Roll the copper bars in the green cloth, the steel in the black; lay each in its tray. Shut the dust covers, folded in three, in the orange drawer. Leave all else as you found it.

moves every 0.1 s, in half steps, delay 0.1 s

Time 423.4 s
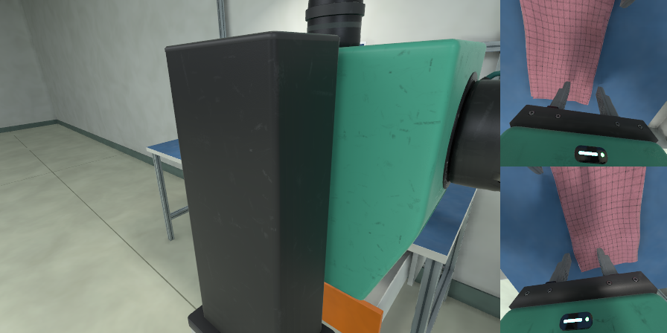C521 R632622474502600502569497572052e640551381 L607621499503600502431504428052e513561485

R501506497 L504508500501500502500
R501510497 L504510500
R501510497 L503510498
R499512498 L501512497
R499512498 L499512498
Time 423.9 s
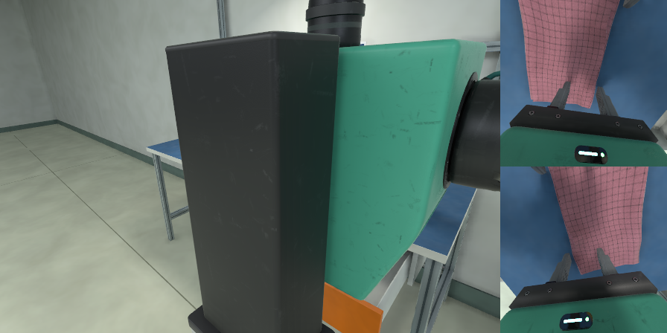C521 R633625474503600503569496572052e639552381 L608624499502600503431503428052e515562483

R498512497 L499512498
R500510496 L499510498
R501504497
hold
hold
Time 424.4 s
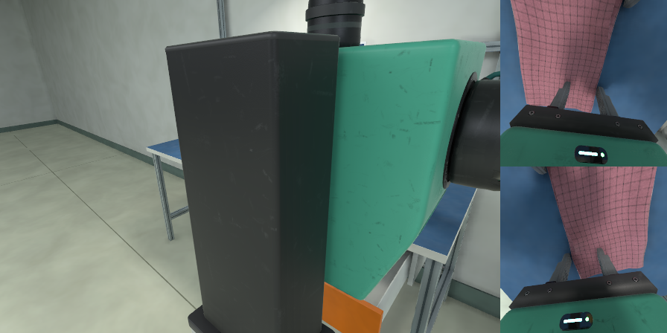C521 R632628474503600502569496573052e638553381 L608627500502600503431503428052e515563483

hold
hold
R500498496
R501498495 L500496496
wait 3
R499500498 L499500498
R499502498 L499502498
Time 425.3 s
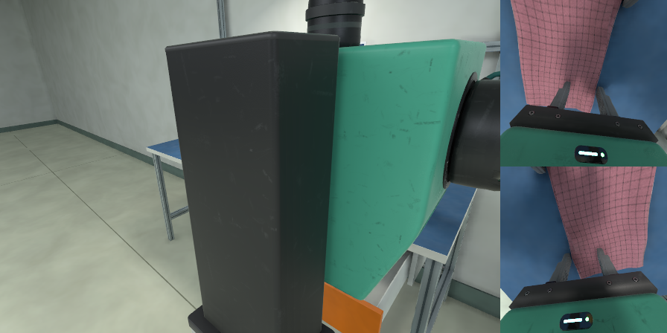C521 R633628474503600503569496572052e638554381 L608627499502600503431504428052e515563483

R499504498 L499504498
R500506496 L499506498
R500506496501500502500 L499508498
hold
L499506498
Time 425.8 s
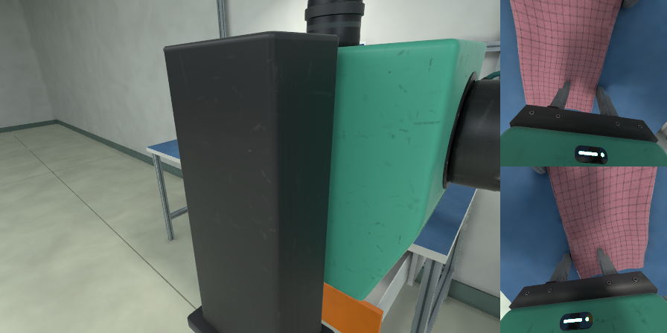C521 R633629474503600503569496572052e638554381 L608628499502600503431504428052e516564483

R499508498
L500506500
R502506499 L503506501
R503506501500502500495 L504506502500500500496
R504506502
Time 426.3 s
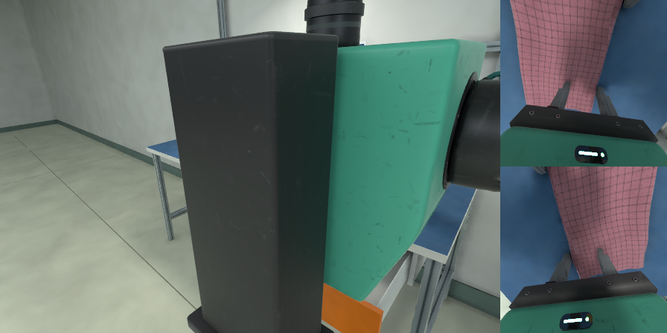C521 R633629474503600503569496572051e638554381 L609628500502600503431504428049e517563482

R504506502500500500496 L501506502500500500495
R505506501 L504506502
R504504500498500501495 L504506502500500500495
R504504500 L504506502
R503506501500500500496 L501506502500500500496
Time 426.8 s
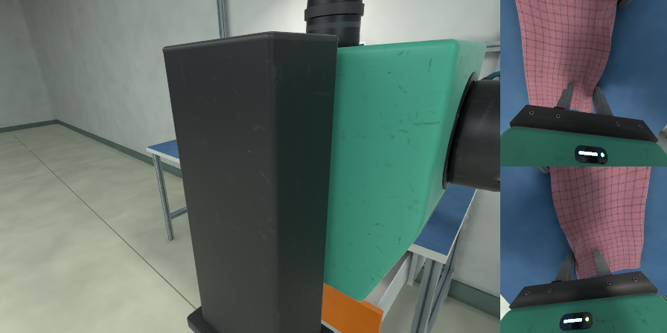C521 R634628475503600503569496572038e637554382 L610628501502600503431504428038e518563482

R504506502 L502506503
R503506501498500501495 L501506502500500500495
R503504501 L504506502
R503506501501500502496 L501506502498500501496
R504506500 L501506502
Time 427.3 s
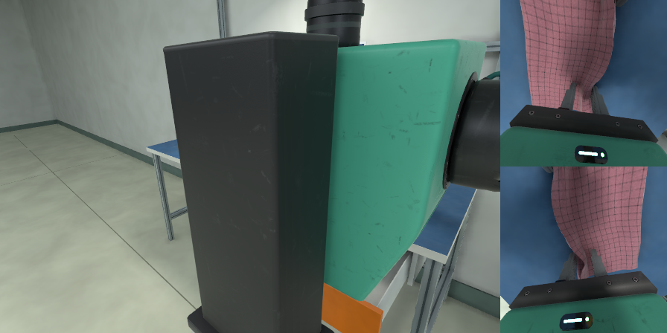C521 R635628476503600503569496572025e636553383 L611628502503600503431504428025e518563482

R504506500498500501495 L501506502501500502495
R505506501 L502506503
R504506500500500500495 L502506503498500501496
R504506500
R504506500500500500494 L503506501500500500494
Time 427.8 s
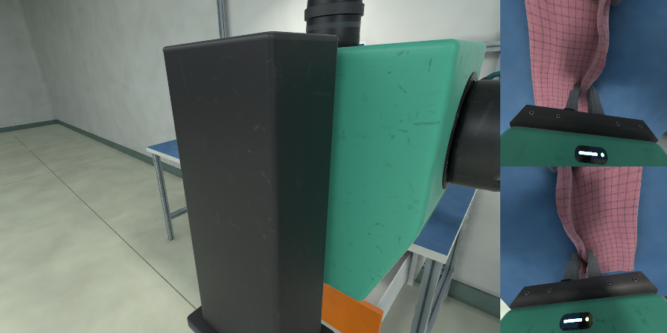C521 R636628477503600504569496572016e635553384 L612628503503600503431504428017e520563482

R504504500 L504506502
R504506500498500501495 L501506502501500502495
L500508500
R501506497
L499506498
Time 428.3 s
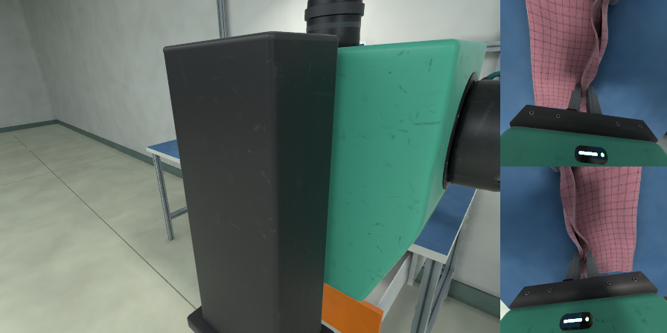C521 R636628478502600503569496572011e634553385 L612628503502600503431504428011e521562481

R501506497499500498495 L499506498500500500494
hold
L497506499
hold
hold
L497508499498500501490
